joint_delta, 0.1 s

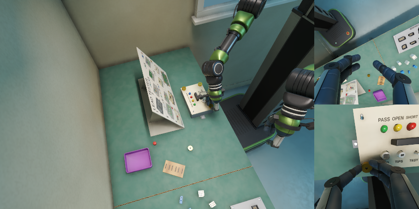R joints -30 4 69 39 -54 110, 417 37 64, -2 -1 -100, -12 -99 1, 15, tips 0 -18 145, 12 14 146, -12 14 146. L joints 12 -17 124 -24 -75 -143, 389 330 268, 0 0 -100, 65 76 0, 29, tips 0 23 145, 12 -22 147, -12 -23 147. Torso joints 833. Base. Camera 810 422 926, -13 -51 -85, -92 38 -9

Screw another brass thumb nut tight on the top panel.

R478468536430611685485t500508497i500495498m500494498 L500500500499500500501t500500500i500500500m500500500 B500500500
